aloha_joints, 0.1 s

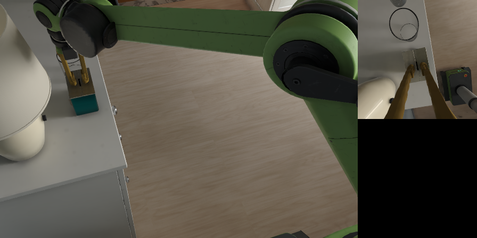R joints -40 45 112 -4 86 -140, 748 559 971, 8 0 -100, 0 -100 0, 16. Torso joints 223. Camera 58 525 1722, 52 -21 -83, -31 -95 5
[-0.690, 0.778, 1.950, -0.062, 1.496, -2.447, 0.17, 0.223]

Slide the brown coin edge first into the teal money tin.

[-0.690, 0.772, 1.947, -0.062, 1.496, -2.447, 0.29, 0.223]
